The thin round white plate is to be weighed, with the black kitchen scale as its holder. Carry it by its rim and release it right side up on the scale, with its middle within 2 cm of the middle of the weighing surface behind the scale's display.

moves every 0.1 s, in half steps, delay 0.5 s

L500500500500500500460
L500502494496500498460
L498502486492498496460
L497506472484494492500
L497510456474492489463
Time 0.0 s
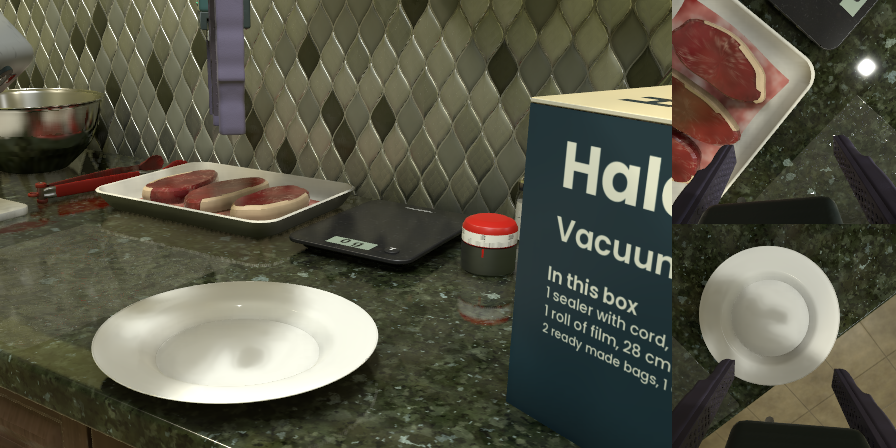C517 R478523394500600500519500402080e452485351 L464538488500600500519500402080e415485513

L496514444466490487500
L494516436462490485500
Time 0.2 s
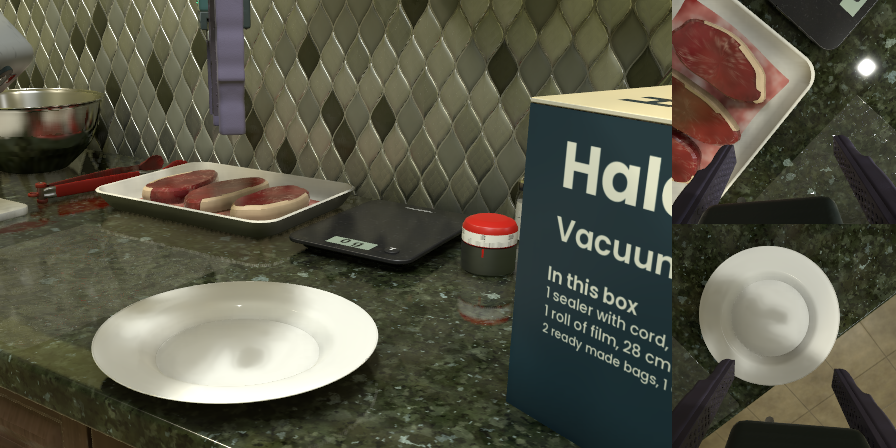C517 R478523394500600500519500402080e451485351 L464538488500600500519500402080e415485513

L494516434460490483500
L492518434458490483500
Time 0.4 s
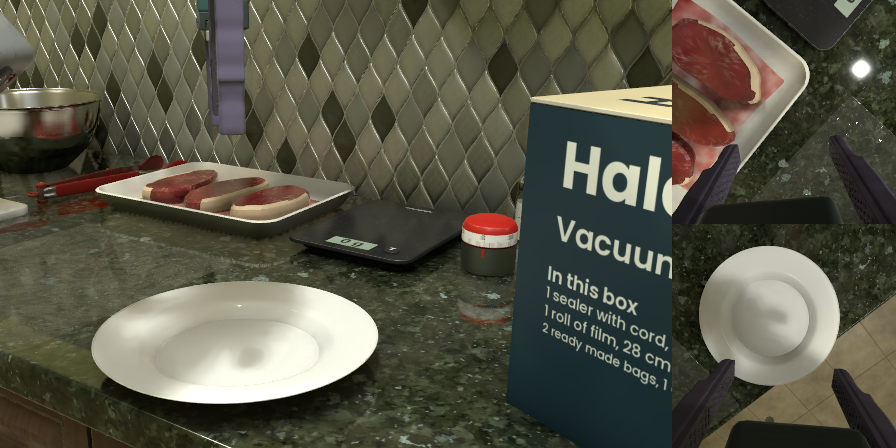C517 R478523394500600500519500402080e451485351 L463538486501600497519497402069e414485514

L494518436458488483500
L494520436458488483500
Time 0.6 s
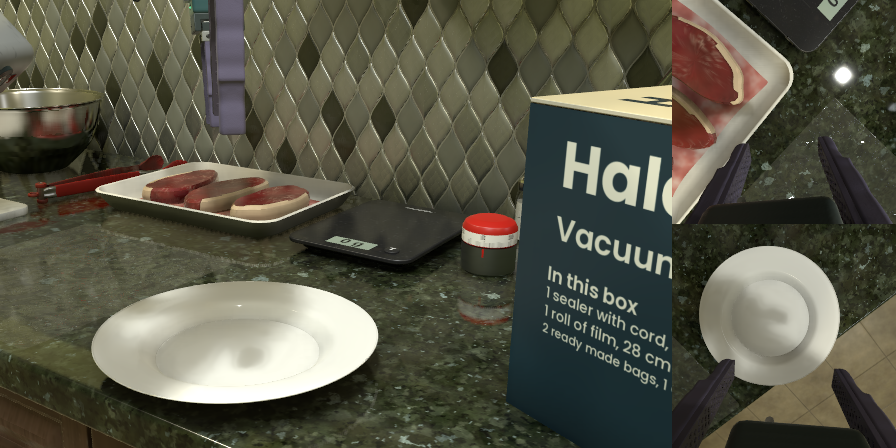C517 R478523394500600500519500402080e451485351 L463539482506599488522487403051e412486515

L494520436460490483500
L494522436460490483500
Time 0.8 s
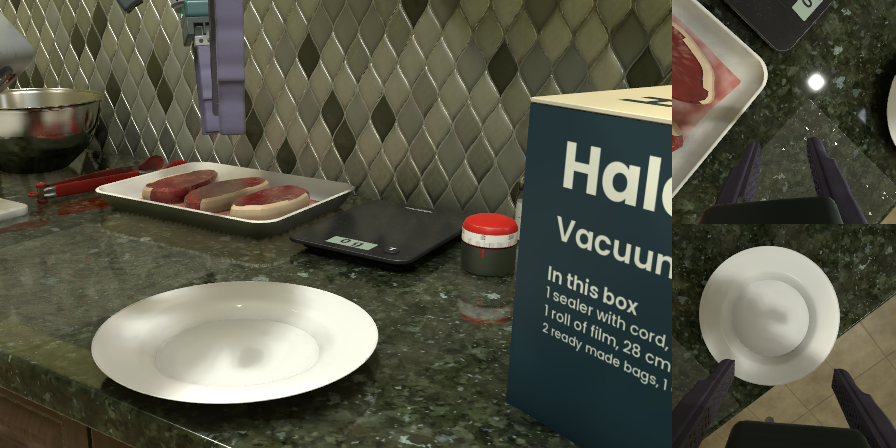C517 R478523394500600500519500402080e451485351 L463541476511596476524474406036e409489517

L494524436460490483500
L494526438458488483500
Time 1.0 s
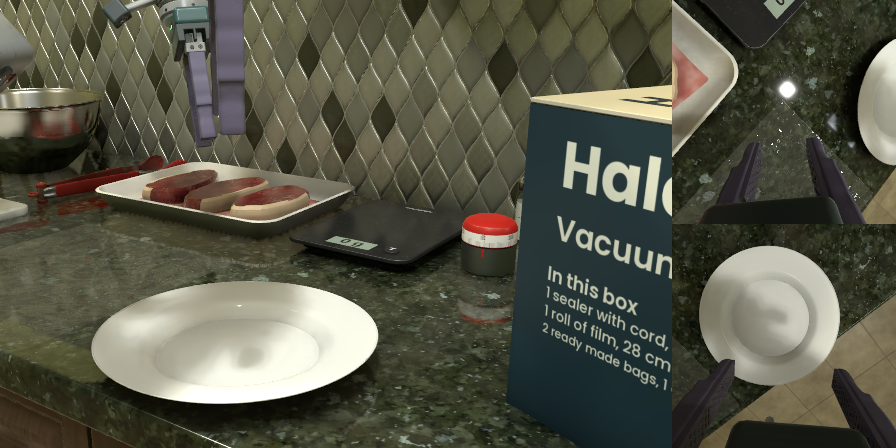C517 R478523394500600500519500402080e451485351 L462542470517592464525460412036e405492519

L494528438460488483500
L494530438460488483500
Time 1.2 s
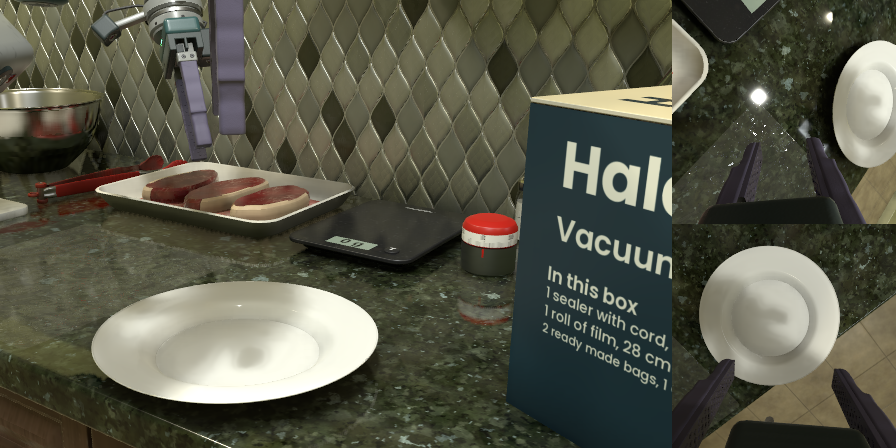C517 R478523394500600500519500402080e451485351 L462544464524585453526448419036e401494521

L492530438460490483500
L492530440458490483500
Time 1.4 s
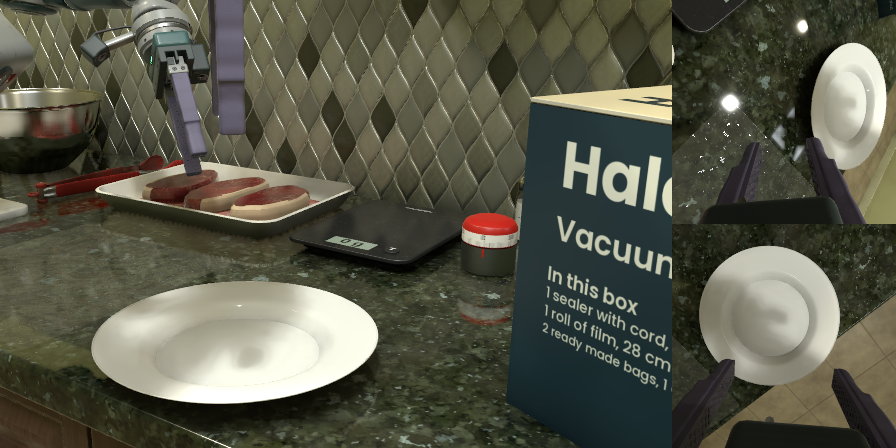C517 R478523394500600500519500402080e451485351 L461546458530577443526436427036e398497522

L494532440460490483500
L494536444464490485500
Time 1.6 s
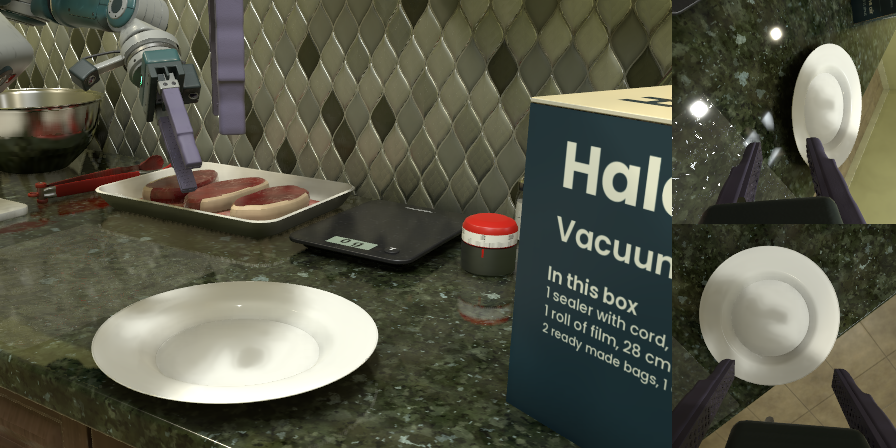C517 R478523394500600500519500402080e451485351 L460549452536566434524426438036e394500523

L495532452472490487500
L493526466482492491500
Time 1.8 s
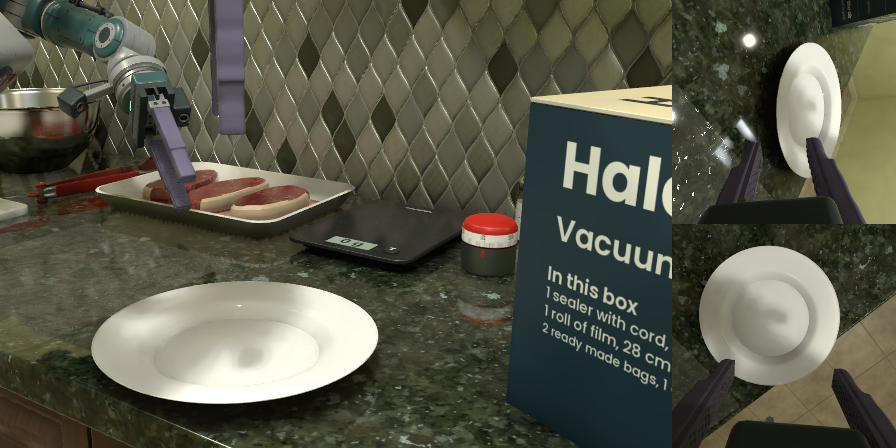C517 R478523394500600500519500402080e451485351 L460552446542556428522417449036e392504522

L497516480490496494500
hold
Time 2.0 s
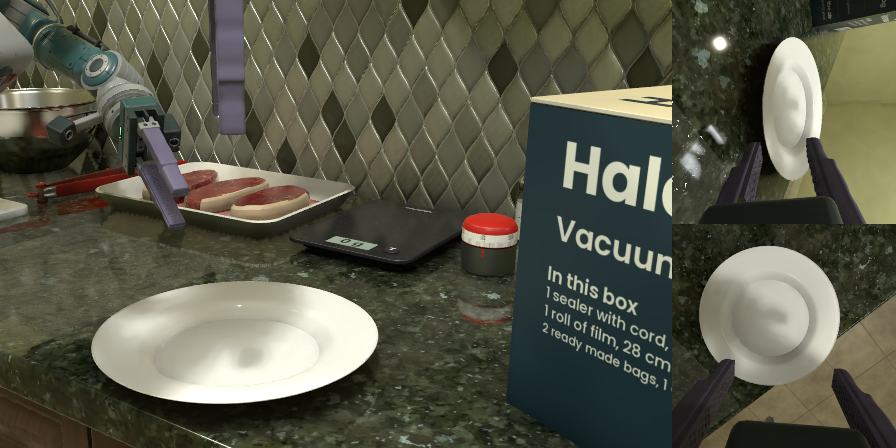C517 R478523394500600500519500402080e452485351 L459555440546543422519410462036e390510520

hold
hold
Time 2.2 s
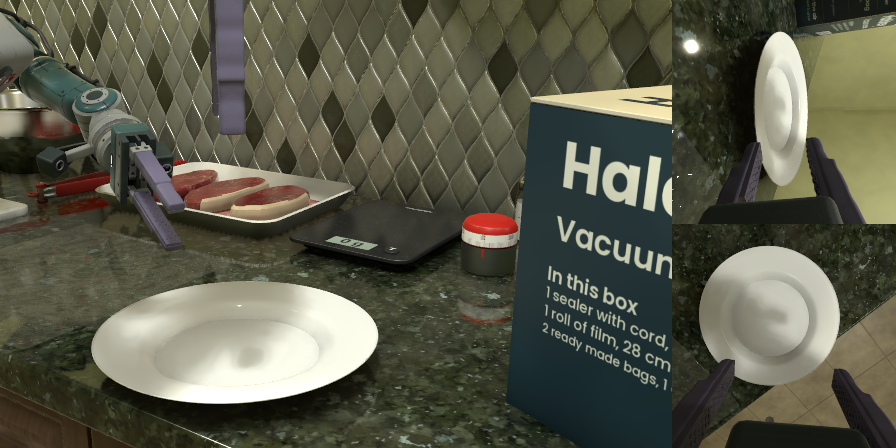C517 R478523394500600500519500402080e452485351 L459558435551531420516405473036e387519516

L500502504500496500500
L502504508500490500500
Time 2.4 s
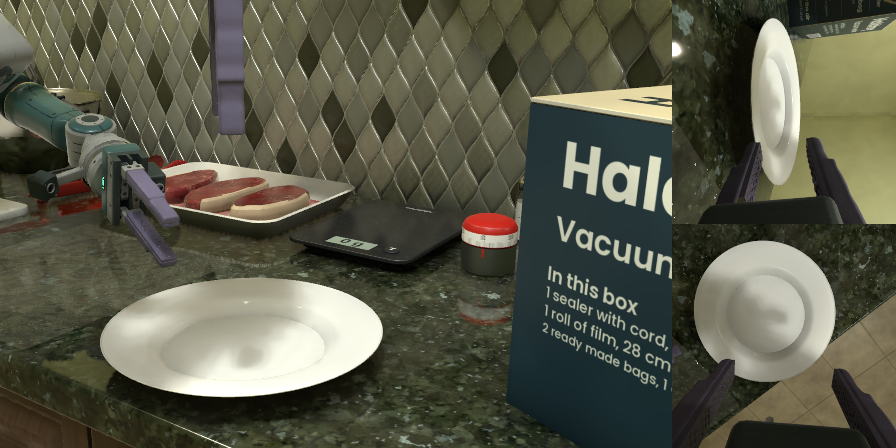C517 R478523394500600500519500402080e452485351 L458560432554526419514403479036e383526511

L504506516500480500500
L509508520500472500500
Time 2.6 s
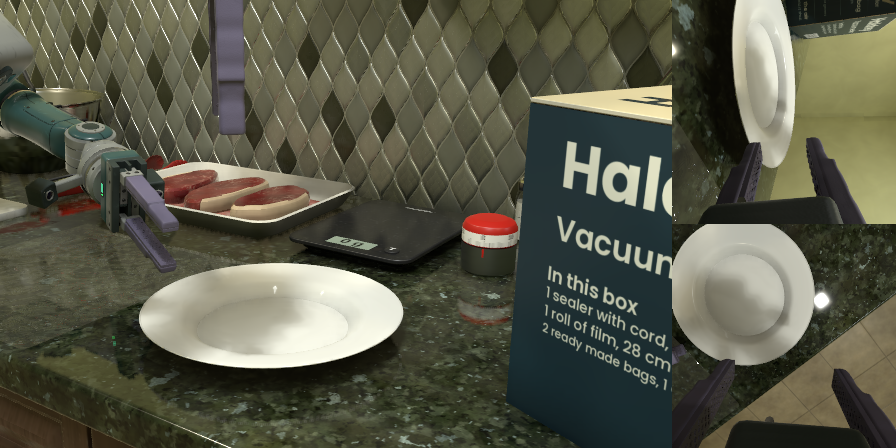C517 R478523394500600500519500402080e452485351 L458561431554524419513403480036e382529509

L511516520500470500500
L512522516500474500500
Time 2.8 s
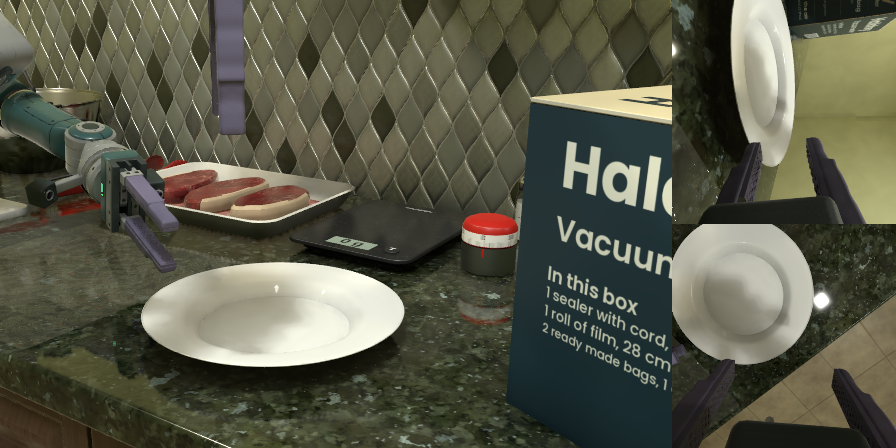C517 R478523394500600500519500402080e451485351 L458561431554524419513403480036e382529509

L516526504500482500500
L520524493500490500500
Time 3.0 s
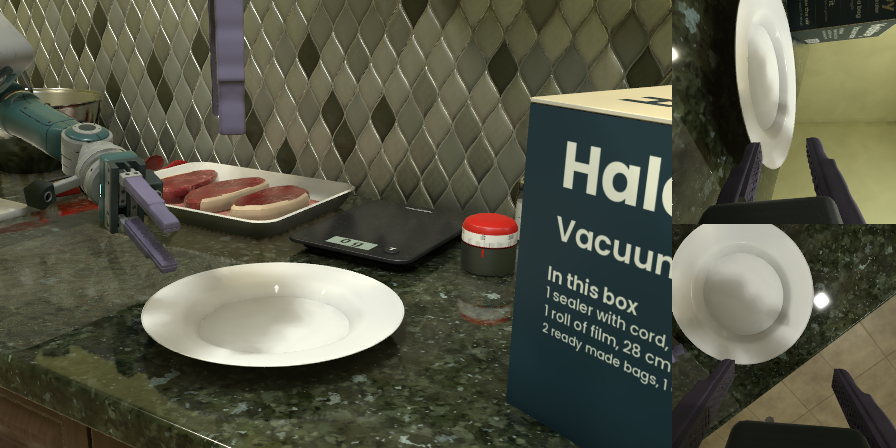C517 R478523394500600500519500402080e451485351 L458561432557524421514403480036e381529509

L525518481
L527512477
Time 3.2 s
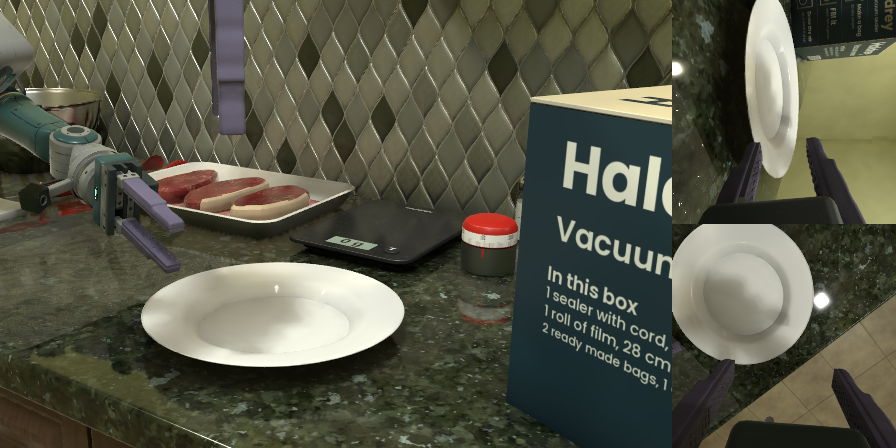C517 R478523394500600500519500402080e451485351 L459562434564524427516403482036e379529509

L529506475
L525504475
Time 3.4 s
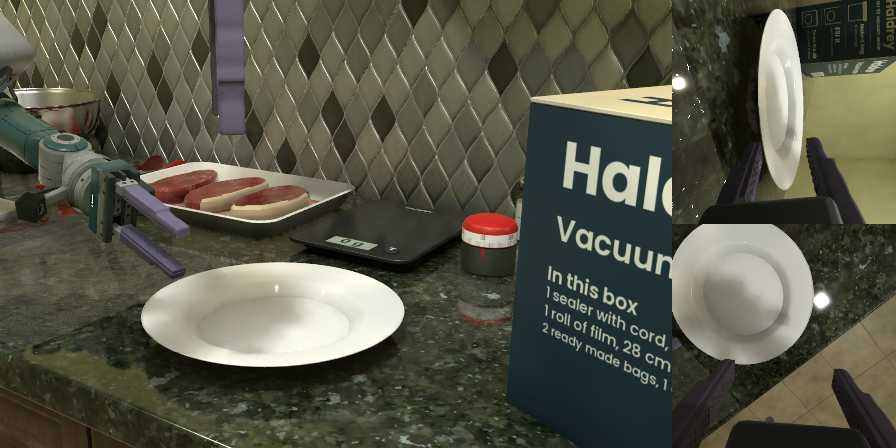C517 R478523394500600500519500402080e451485351 L460564436570524432517403483036e377530508

L521502481
L514502488
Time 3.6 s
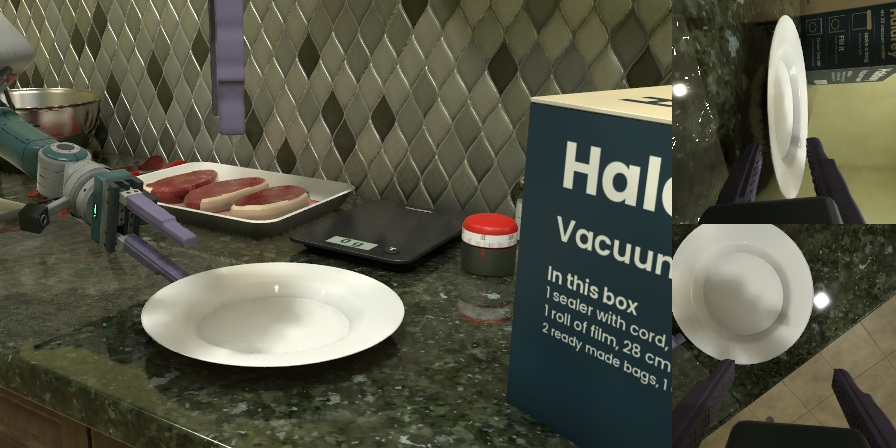C517 R478523394500600500519500402080e451485351 L462566435572524434518403484036e377533505

hold
L502500498
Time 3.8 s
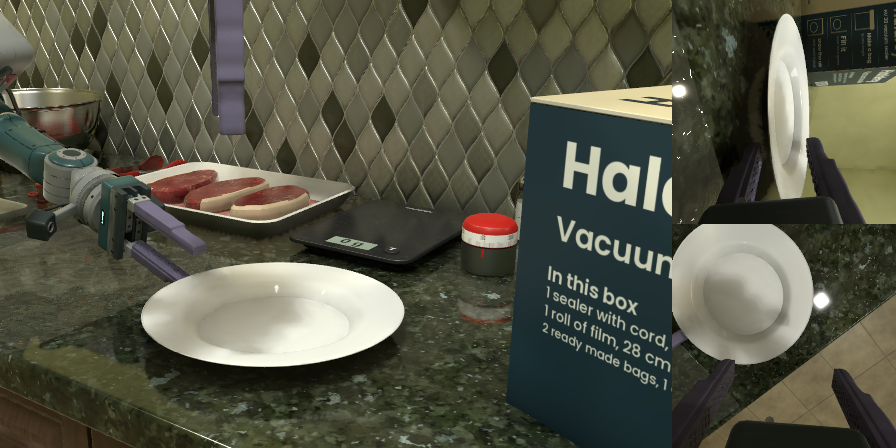C517 R478523394500600500519500402080e451485351 L465567432572524434518403484036e379534503

hold
hold
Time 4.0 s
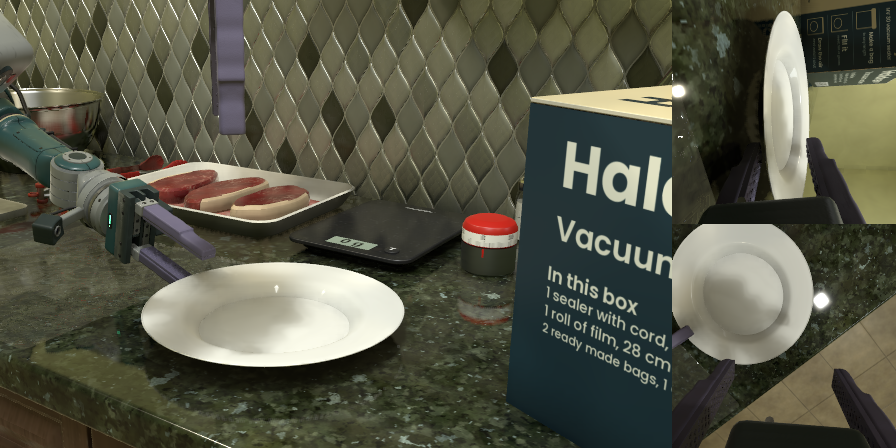C517 R478523394500600500519500402080e451485351 L468567430572524434518403484036e383534502

hold
L500498500500500500464
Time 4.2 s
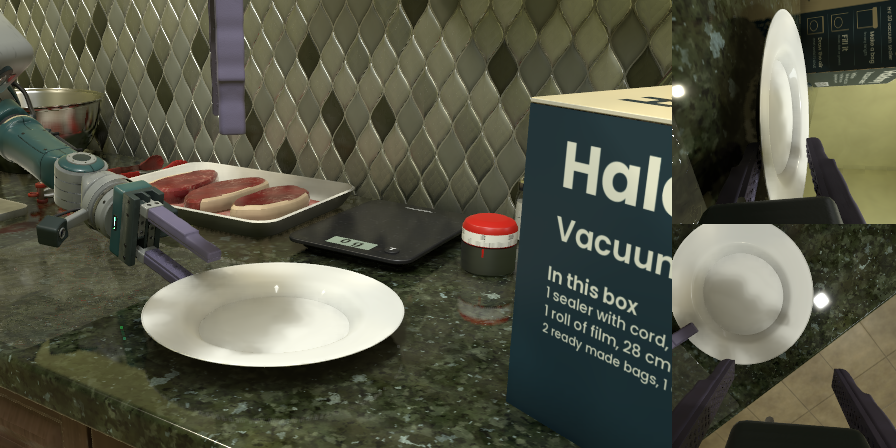C517 R478523394500600500519500402080e451485351 L469568429572524434518403484036e385534501

L500496500
L500496500
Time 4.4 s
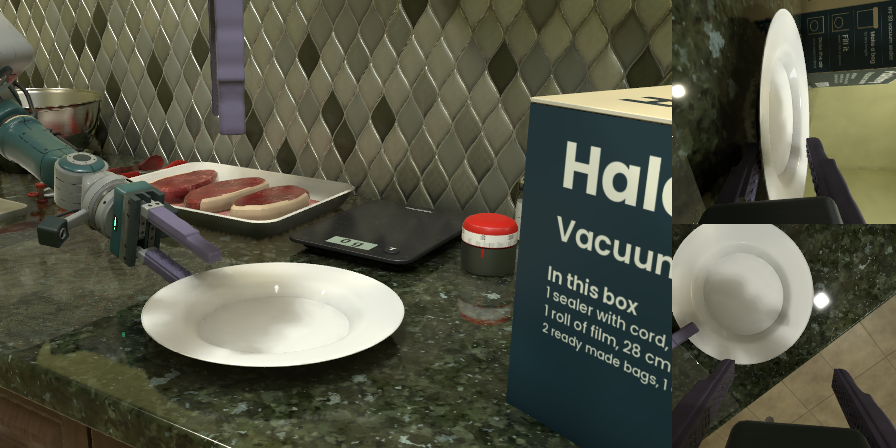C517 R478523394500600500519500402080e451485351 L469568429572524434518403484036e385534501

L500496500
L500494500
L502492500
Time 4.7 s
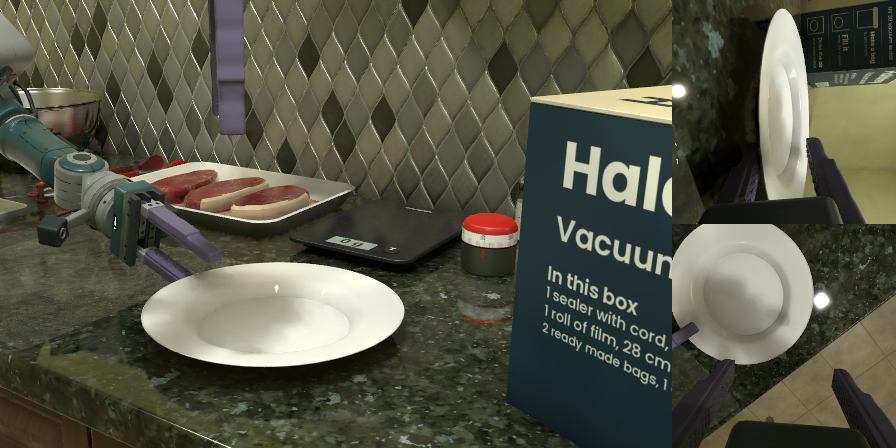C517 R478523394500600500519500402080e451485351 L469568429572524434518403484036e386534501

L502492500
L500494500
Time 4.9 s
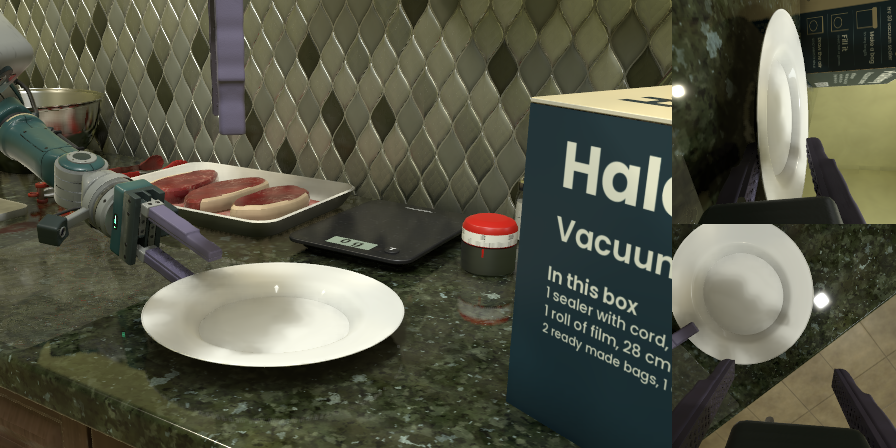C517 R478523394500600500519500402080e451485351 L469567429572524434518403484035e386534502

L502490498
L502486498
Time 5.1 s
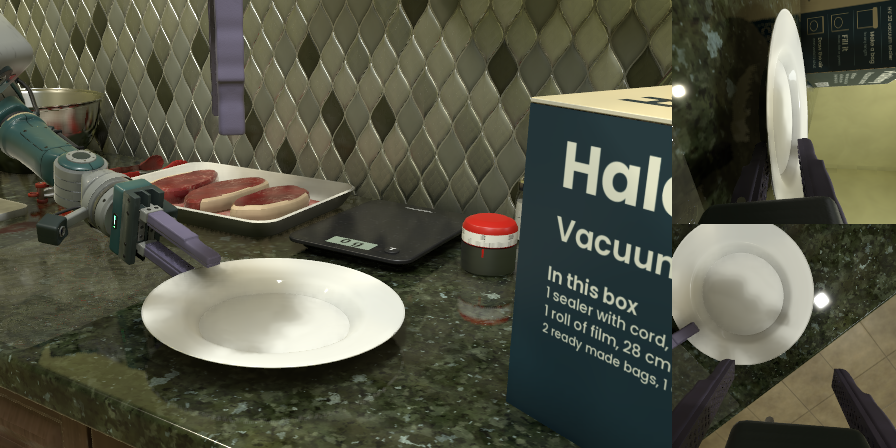C517 R478523394500600500519500402080e451485351 L469567429572524434518403484018e386534502

L502482496496500496500
L502476498494500492500
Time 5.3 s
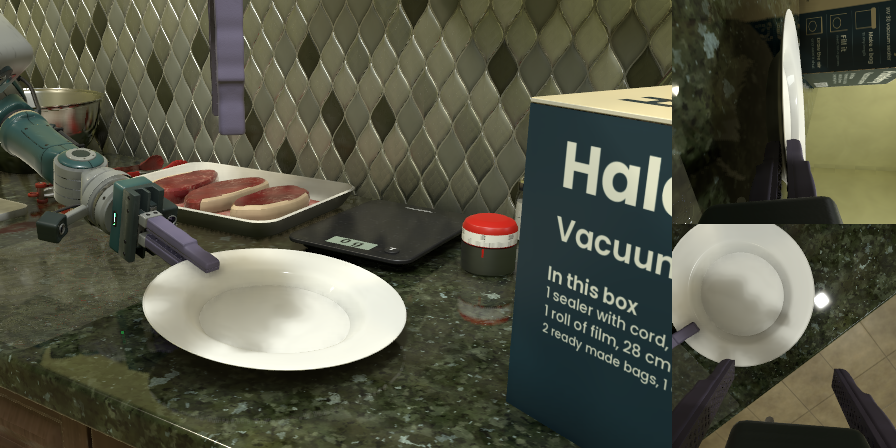C517 R478523394500600500519500402080e451485351 L469567429571525435518403484004e387533503

L502466496492500490500
L502460496490498488500
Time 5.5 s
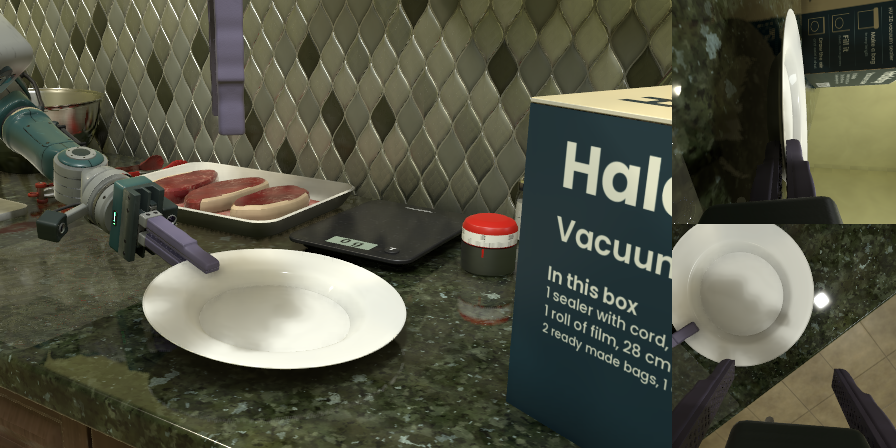C517 R478523394500600500519500402080e451485351 L469567429571526435519403483003e388532504

L502460496490498488500
L500468496492500490500
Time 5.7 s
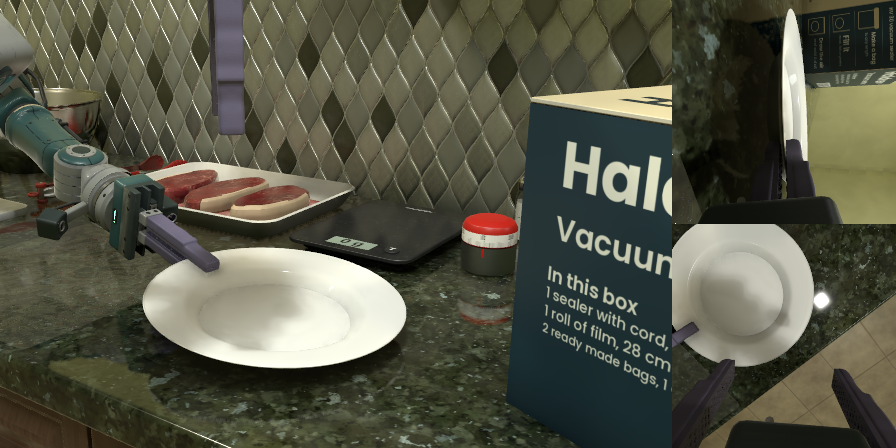C517 R478523394500600500519500402080e451485351 L469566429571526435519403483003e389531504

hold
L502488498
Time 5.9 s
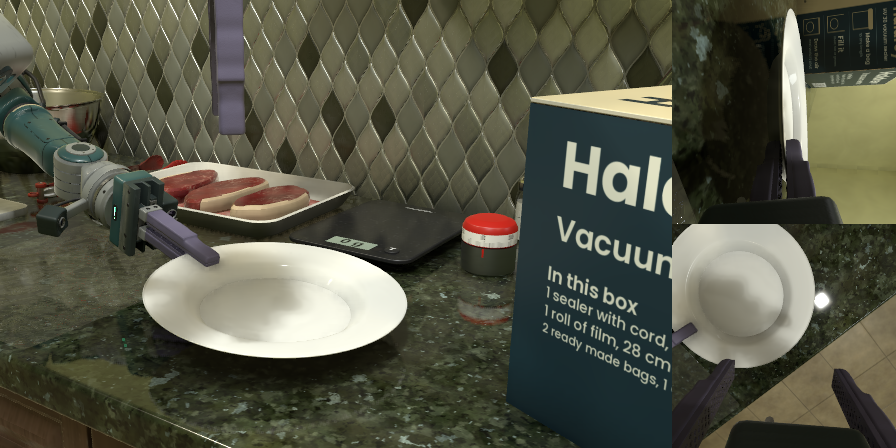C517 R478523394500600500519500402080e451485351 L469564429572524434517403484003e388531504

L502492498496500496500
hold
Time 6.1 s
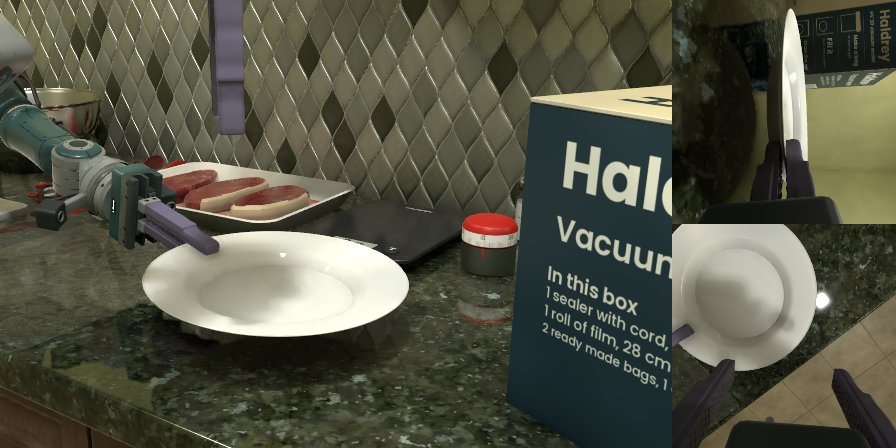C517 R478523394500600500519500402080e451485351 L469561429573520434515402487003e386532504

hold
hold
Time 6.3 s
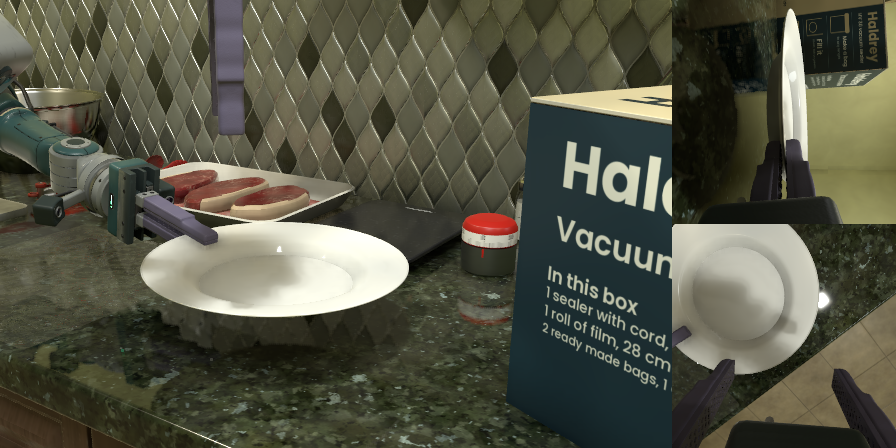C517 R478523394500600500519500402080e451485351 L469559429573517434513401488003e384534503

L502492512498496496500
L501490532498490496500
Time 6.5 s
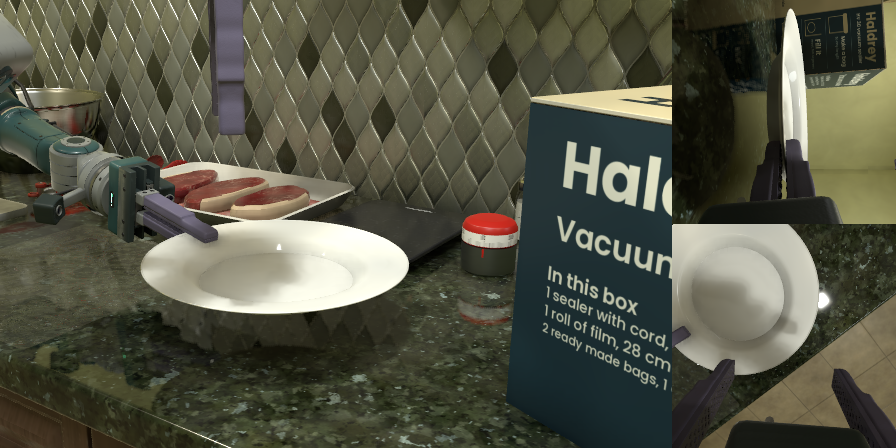C517 R478523394500600500519500402080e451485351 L469559429573517434513401488003e384533503

L502490564496480496500
L504488586496472496500
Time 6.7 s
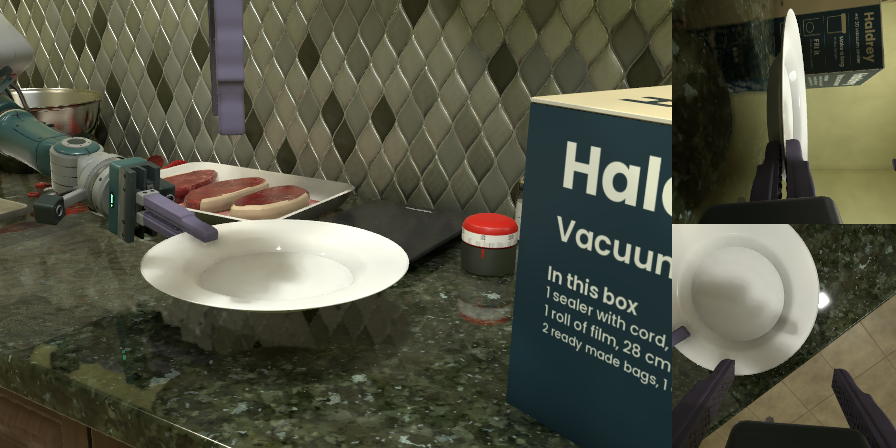C517 R478523394500600500519500402080e451485351 L469559429573516434512401489003e383534502

L509490596498464496500
L515492592498458496500
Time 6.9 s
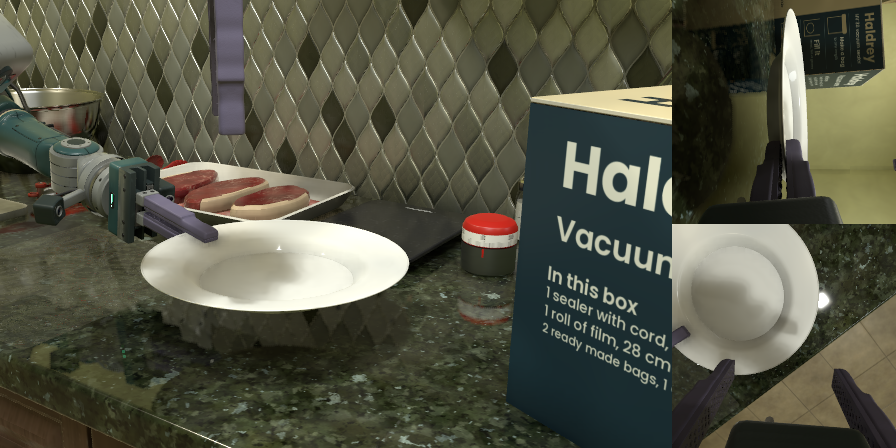C517 R478523394500600500519500402080e451485351 L469559429573516434512401489003e383534502

L520494583498456498500
L526492573498456498500
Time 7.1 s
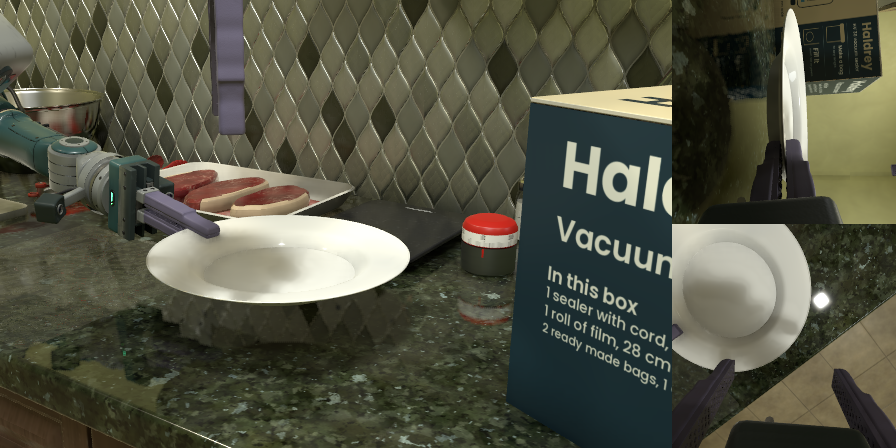C517 R478523394500600500519500402080e451485351 L469558433576516437512401489003e381534502

L530492565498456498500
L536488557498458494500
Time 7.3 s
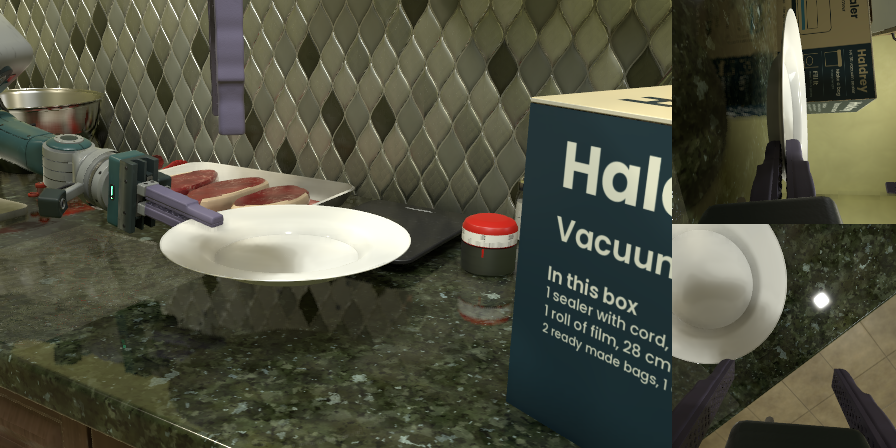C517 R478523394500600500519500402080e451485351 L469558442582515445513401492003e375535502

L539490549498458494500
L545490549498456496500
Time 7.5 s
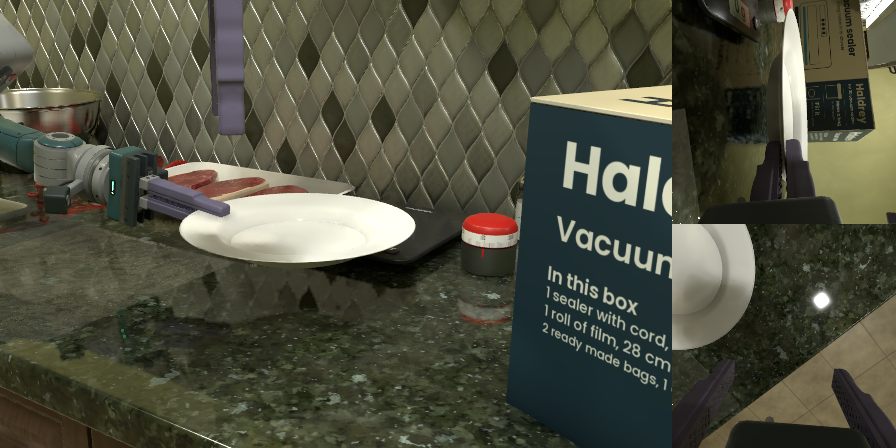C517 R478523394500600500519500402080e451485351 L470558451589515457514401493003e370534502

L549494545498456498500
L553494543500458496500
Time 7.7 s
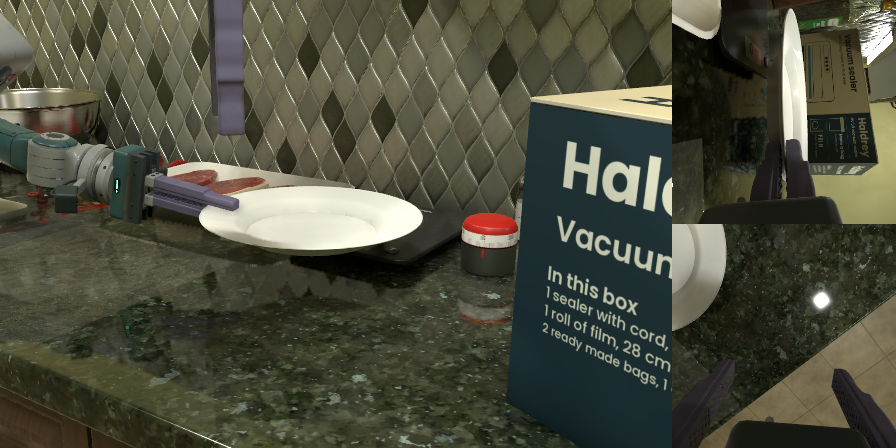C517 R478523394500600500519500402080e451485351 L473558458594516471516401495003e369534502

L559498540500458496500
L561502538500458498500
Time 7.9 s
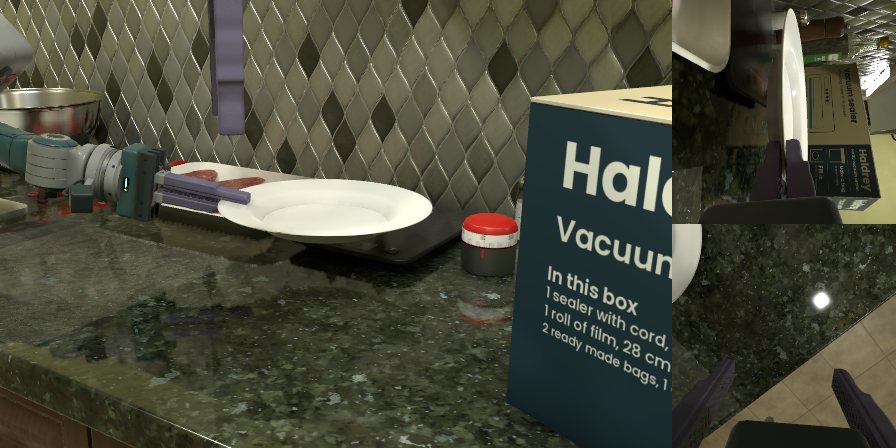C517 R478523394500600500519500402080e451485351 L476558463598516485516401498003e370536500

L561510534498460502500
L555516528498466502500
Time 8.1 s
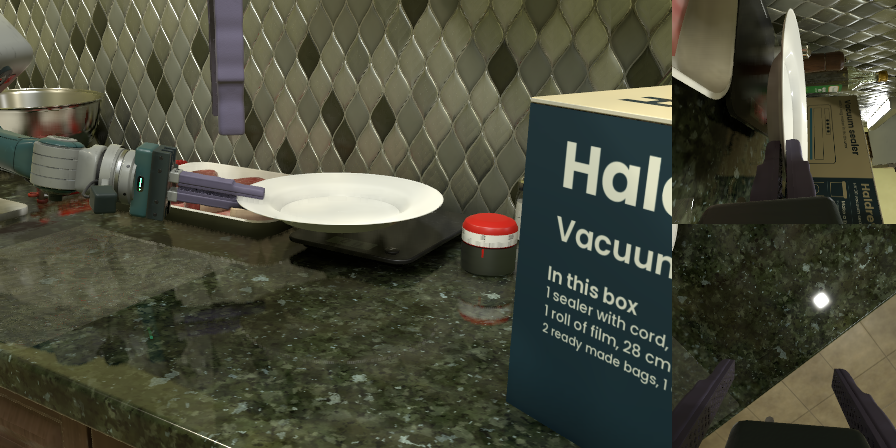C517 R478523394500600500519500402080e451485351 L480558468599516500516401501003e372538496

L543520521500476500500
L528520511502486498500
